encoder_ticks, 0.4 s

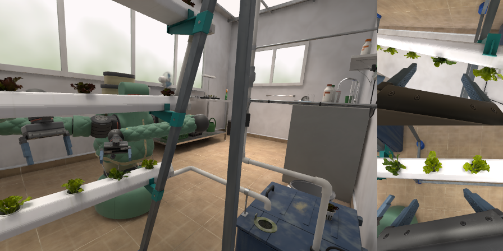R joints 71 103 -50 126 102 -84 11, 509 -578 318, 33 9 -94, 26 -97 0, 110. L joints 97 -5 -96 123 21 -98 -77, 516 -346 254, 86 -41 -29, 43 90 -1, 110. Torso joints 130. Camera 1262 -688 549, -66 74 -16, 74 67 5
2855,3219,1475,3484,3206,1087,2175,110,3157,1991,955,3445,2289,931,1174,110,130

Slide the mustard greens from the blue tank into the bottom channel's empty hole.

2855,3219,1475,3484,3206,1087,2175,110,3159,1982,962,3465,2297,902,1180,110,130
